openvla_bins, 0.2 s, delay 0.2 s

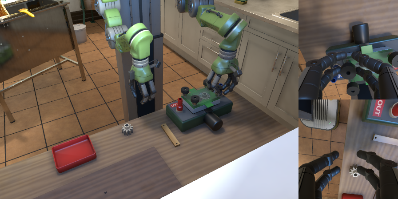R -27 -13 943, 3 79 62, 60 48 -64, 34, tips 18 -25 147, 18 25 146, -18 25 146, -18 -25 147. L 282 -37 920, 3 79 61, -97 18 -18, 8, tips 18 14 144, 18 -10 143, -18 -21 146, -18 23 146. Base. Camera 1548, -3 -79 -61

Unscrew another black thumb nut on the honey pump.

139 122 121 128 138 135 71 128 128 128 128 128 128 128 128 128 128 128 128 132 121 123 128 132 132 14 128 128 128 128 128 128 128 128 128 128 128 128 128 128 128
